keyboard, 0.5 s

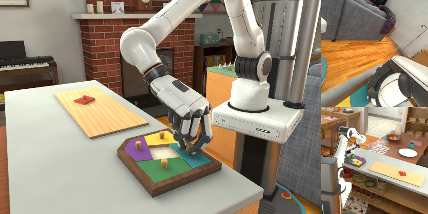R 73 321 597, 3 100 -1, 85 -3 -52, 11, tips 21 49 177, 34 81 178, 9 80 177, -14 61 79, -31 59 72. Camera 369, 0 34 94, 100 1 0

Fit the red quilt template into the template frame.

> a39 r44 w45 e7 z20 thumb 0 -7 0 index 0 10 0 middle 0 11 1 ring 1 -3 7 little 0 -4 10
